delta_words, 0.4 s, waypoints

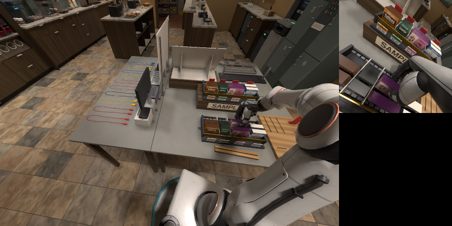R 475 624 439, -3 97 -23, 15 23 96, 22, tips 22 44 176, 34 88 178, 9 88 178, -15 61 80, -31 60 72. Base. Camera 712, 0 77 63, 100 0 0

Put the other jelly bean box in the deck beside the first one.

R down 12 tipaway 0 close 15t500518495i498490497m499490496r500500500l501499500 B500500500
